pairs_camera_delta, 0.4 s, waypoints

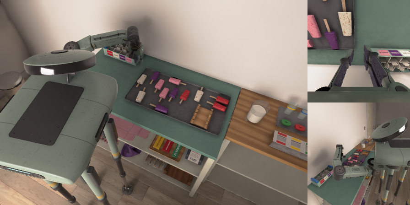R -102 -289 1470, 7 43 90, -91 -34 24, 28. Base. Camera 1124, 2 -61 -79

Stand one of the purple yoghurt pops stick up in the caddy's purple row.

position x=+83 y=+93 z=-26 rotation rx=+0.0 ry=+0.1 rz=-0.7 | base forward=+0 left=+0 turn_left=+0.0
